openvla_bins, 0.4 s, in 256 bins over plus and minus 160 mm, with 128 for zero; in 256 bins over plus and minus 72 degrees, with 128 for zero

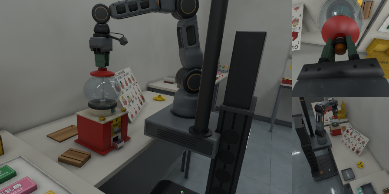R -181 -141 790, -5 96 29, -22 27 -94, 31. Base. Camera 464, 5 -96 -29

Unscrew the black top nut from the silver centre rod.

128 128 128 132 48 105 1 128 128 128
